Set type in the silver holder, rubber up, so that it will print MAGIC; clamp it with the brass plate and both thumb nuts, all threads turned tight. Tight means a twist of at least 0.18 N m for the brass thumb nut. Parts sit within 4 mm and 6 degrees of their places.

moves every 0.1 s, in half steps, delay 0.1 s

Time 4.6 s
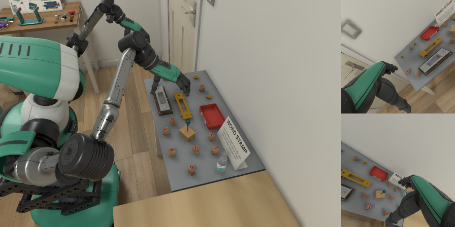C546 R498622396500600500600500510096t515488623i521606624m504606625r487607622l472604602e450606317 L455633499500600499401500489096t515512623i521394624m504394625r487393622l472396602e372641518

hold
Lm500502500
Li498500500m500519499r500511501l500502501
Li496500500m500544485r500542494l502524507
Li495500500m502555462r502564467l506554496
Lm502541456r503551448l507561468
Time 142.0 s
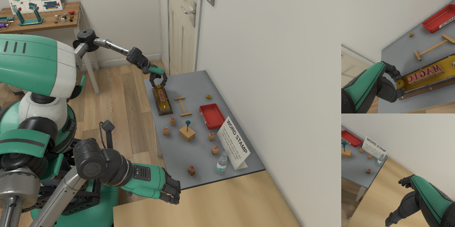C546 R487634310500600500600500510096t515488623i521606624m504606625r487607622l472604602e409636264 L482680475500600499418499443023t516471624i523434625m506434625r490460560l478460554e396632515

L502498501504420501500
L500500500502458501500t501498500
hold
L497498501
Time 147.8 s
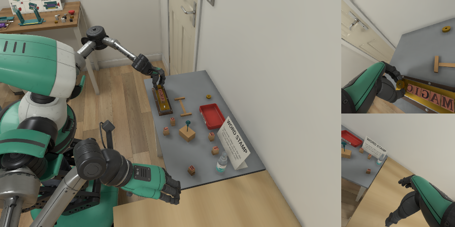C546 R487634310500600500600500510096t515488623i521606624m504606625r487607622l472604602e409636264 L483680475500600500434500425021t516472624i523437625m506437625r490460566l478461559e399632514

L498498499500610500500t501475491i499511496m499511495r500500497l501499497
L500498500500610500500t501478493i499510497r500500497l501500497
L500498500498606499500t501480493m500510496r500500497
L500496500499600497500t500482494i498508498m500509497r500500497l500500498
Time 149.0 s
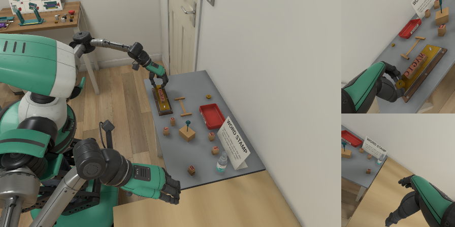C546 R487634310500600500600500510096t515488623i521606624m504606625r487607622l472604602e409635264 L482680475500600500400500491023t516473624i524435625m505435625r491460562l479460555e386637517

L501498498502390501500m500499500r500500501l500500501e584462482
Re504506501 L500504500502392501500
L502496501503402499500t499498500m501501500r499500504l500501504e589462467
L498504499501436503500i499499500m501500500
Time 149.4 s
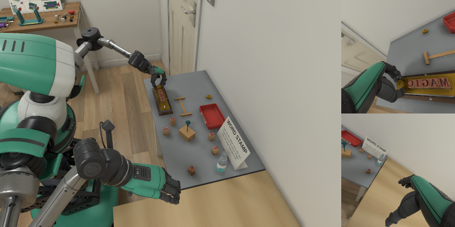C546 R487634310500600500600500510096t515488623i521606624m504606625r487607622l472604602e409636264 L482680475501600499436500423025t516474624i524435625m505434625r491460563l479460556e403631513

Lt500488497i499504499m500504498r500499501l500500501
L497500501501526503500t502478493i498509498m500509497r500499498l501499498
L497500501502568501500t502478493r500500497
L499498502500594500500t501477492i499508498m500510497r500500497l501499497
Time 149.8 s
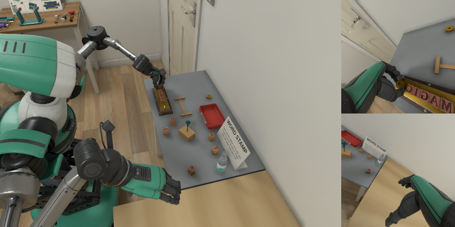C546 R487634310500600500600500510096t515488623i521606624m504606625r487607622l472604602e409636264 L483680475500600500439500421019t517470624i523437624m506436624r490460564l479460557e400631513

L499498502500608500500t500477491i499509497m499510496r500500497
L499498502500610500500t500475490i499511496m499512495r500500497l500500498
L499498502501608498500t499477492i499510497m500511496r500500497l500500498
L501498503499604497500t498479493i499508498l500500498
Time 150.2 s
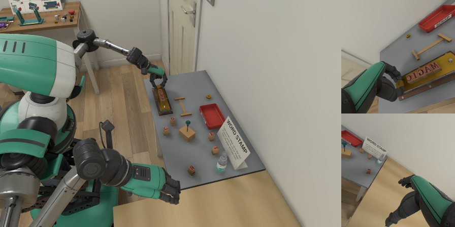C546 R487634310500600500600500510096t515488623i521606624m504606625r487607622l472604602e409636264 L482680475499600501401499485017t517469624i524438624m505436625r490460560l479460555e385637517

L501498503498598499500t498481494i498507498m500509496r500500498
L502498501499572497500t499491497i499503499m499505498r500500499
L502498501t501500500i500500499m499500500r500500501l500500501
L501498503498484499500t500500499i500499500m500499500
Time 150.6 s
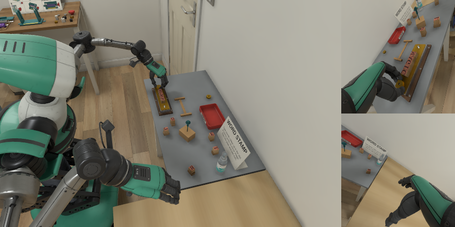C546 R487634310500600500600500510096t515488623i521606624m504606625r487607622l472604602e409636264 L482680475500600501410499543018t517470624i524438624m505437624r490460558l479460553e383638518

L501498503498440499500t500500499i500498500m500498500
L500500500500414500500t500500499m500498500
L501500498500402500500e530484500
L501498498500396500500
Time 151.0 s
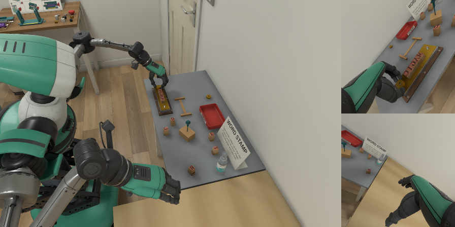C546 R487634310500600500600500510096t515488623i521606624m504606625r487607622l472604602e409636264 L482681475499600500400499499023t517472624i524435624m505434625r490460560l478460554e385637517

L500496500503390499500t500499500e576466488
L500500500502390501500i500501500
L502500501502398501500
L500498500502422501500
